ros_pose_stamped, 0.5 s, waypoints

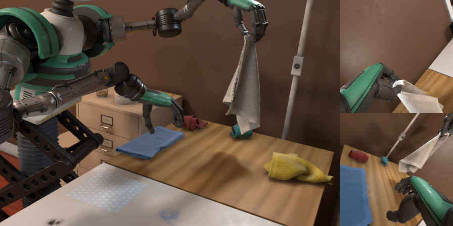R 454 -80 293, 21 15 -96, 79 56 26, 60, tips 15 9 125, 21 84 125, 4 84 125, -12 85 121, -28 87 109. L 665 23 557, 27 -18 -94, -77 54 -33, 0, tips 18 -43 122, 20 -59 125, 4 -56 124, -13 -53 122, -27 -54 109. Base. Camera 694 -1023 670, -22 92 -33, 97 25 7
right_pose: {position: {x: 0.4539, y: -0.0802, z: 0.2926}, orientation: {x: 0.456, y: 0.880, z: 0.118, w: 0.061}}
right_gripper: {position: 0.0600}
right_thumb: {thumb_x: 0.0151, thumb_y: 0.0090, thumb_z: 0.1246}
right_index: {index_x: 0.0211, index_y: 0.0840, index_z: 0.1254}
right_middle: {middle_x: 0.0041, middle_y: 0.0840, middle_z: 0.1249}
right_ring: {ring_x: -0.0124, ring_y: 0.0853, ring_z: 0.1213}
right_little: {little_x: -0.0275, little_y: 0.0870, little_z: 0.1090}
left_pose: {position: {x: 0.6653, y: 0.0231, z: 0.5568}, orientation: {x: -0.455, y: 0.875, z: -0.145, w: 0.081}}
left_gripper: {position: 0.0001}
left_thumb: {thumb_x: 0.0176, thumb_y: -0.0426, thumb_z: 0.1221}
left_index: {index_x: 0.0203, index_y: -0.0593, index_z: 0.1254}
left_middle: {middle_x: 0.0042, middle_y: -0.0561, middle_z: 0.1244}
left_ring: {ring_x: -0.0125, ring_y: -0.0527, ring_z: 0.1217}
left_little: {little_x: -0.0272, little_y: -0.0543, little_z: 0.1091}
base: {forward: 0.0000, left: 0.0000, turn_left: 0.000}

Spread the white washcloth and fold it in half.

right_pose: {position: {x: 0.4538, y: -0.0802, z: 0.2927}, orientation: {x: 0.456, y: 0.880, z: 0.118, w: 0.061}}
right_thumb: {thumb_x: 0.0152, thumb_y: 0.0091, thumb_z: 0.1242}
right_index: {index_x: 0.0211, index_y: 0.0842, index_z: 0.1251}
right_middle: {middle_x: 0.0041, middle_y: 0.0840, middle_z: 0.1247}
right_ring: {ring_x: -0.0125, ring_y: 0.0851, ring_z: 0.1213}
right_little: {little_x: -0.0275, little_y: 0.0867, little_z: 0.1090}
left_pose: {position: {x: 0.6243, y: -0.0053, z: 0.5594}, orientation: {x: -0.434, y: 0.888, z: -0.138, w: 0.069}}
left_gripper: {position: 0.0000}
left_thumb: {thumb_x: 0.0173, thumb_y: -0.0564, thumb_z: 0.1162}
left_index: {index_x: 0.0201, index_y: -0.0471, index_z: 0.1210}
left_middle: {middle_x: 0.0043, middle_y: -0.0525, middle_z: 0.1230}
left_ring: {ring_x: -0.0126, ring_y: -0.0531, ring_z: 0.1216}
base: {forward: 0.0001, left: 0.0000, turn_left: 0.000}
